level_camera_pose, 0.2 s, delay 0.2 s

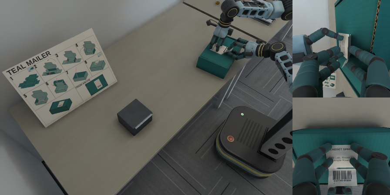R 384 773 903, -2 100 1, 57 0 82, 37, tips 19 -27 131, 19 26 131, -19 27 131, -19 -26 131. L 447 752 855, -71 41 58, 32 91 -26, 16, tips 19 23 130, 19 -9 128, -19 -9 127, -19 17 130. Base. Camera 1619, -1 81 58, 100 1 0
R596693476498600501557500582037t500500500i500500500m500500500r500500500 L612688464429541558532591474016t500500500i500500500m500500500r500500500 B500500500

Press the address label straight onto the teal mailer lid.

R596695476499600499557501582039t501498501i500501502m500499500 L612688464430541558532591474049t500511501i500477503m500477503r500524501
